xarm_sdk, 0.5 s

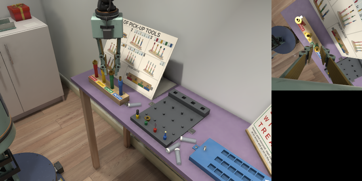R 558 -263 130, 0 0 -100, 77 -64 0, 31. Camera 74 -961 637, 54 59 -59, 74 -67 1
arm.set_servo_cartesian([558.5, -262.5, 130.0, -179.9, -0.1, 50.5])
arm.set_gripper_position(152)

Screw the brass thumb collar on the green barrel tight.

arm.set_servo_cartesian([558.6, -262.6, 130.0, -179.9, -0.1, 97.9])
